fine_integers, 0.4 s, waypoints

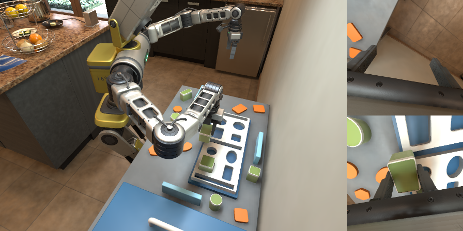R 380 -209 100, -1 -1 -100, 95 -31 -1, 45. L 535 275 231, 0 0 -100, 0 100 0, 110. Base. Camera 266 -842 767, -3 74 -68, 100 4 0
38016,-20859,9975,-25421,-18455,210,4533,53458,27532,23141,-23,31414,15,11000,0,0,0

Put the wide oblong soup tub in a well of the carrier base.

44241,-16127,10244,-25583,-18234,73,3544,53438,27536,23152,-19,31423,-7,11000,-13,-1,-2
